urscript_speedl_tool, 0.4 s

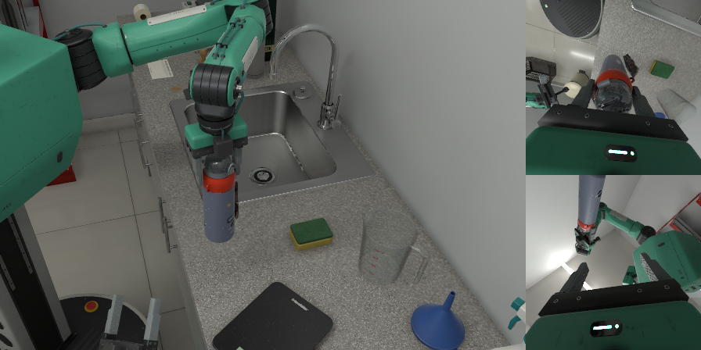R -210 860 593, 10 -53 84, -78 48 40, 99. L -64 709 804, 1 100 1, 91 -1 41, 68. Camera 1911, 2 66 75, 100 -4 0

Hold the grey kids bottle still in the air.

speedl(in_tool([0.065, 0.016, 0.023, 0.53, -0.40, 0.10]), a=5) # right
rq_move(40) # right
speedl(in_tool([-0.107, -0.161, -0.028, -0.01, 0.01, 0.68]), a=5) # left
rq_move(120) # left
